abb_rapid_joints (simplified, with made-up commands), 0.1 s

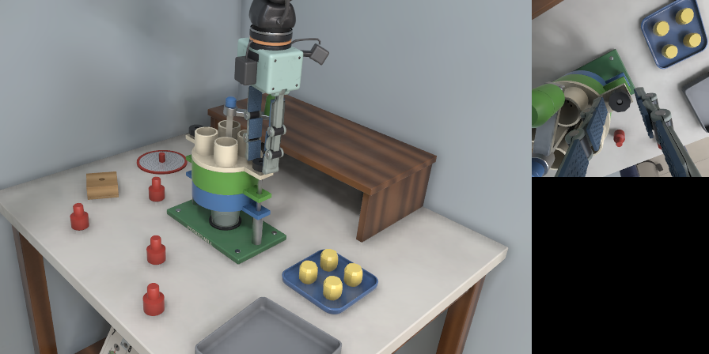R joints -16 40 -36 84 25 65 166, 582 -69 189, -1 1 -100, -18 -98 0, 42. Torso joints 328. Base. Camera -9 -680 607, 62 63 -48, 73 -68 6
MoveAbsJ [-16.2,39.8,-36.0,83.6,24.8,65.1,166.1], v10, fine, tool0;
g_MoveTo 42.2;
Set_torso [328.2];
Set_base [0.0,0.0,0.0];

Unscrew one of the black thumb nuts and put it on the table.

MoveAbsJ [-17.4,40.2,-37.1,84.1,25.1,64.4,169.7], v50, fine, tool0;
g_MoveTo 39.2;
Set_base [0.0,-0.2,0.0];
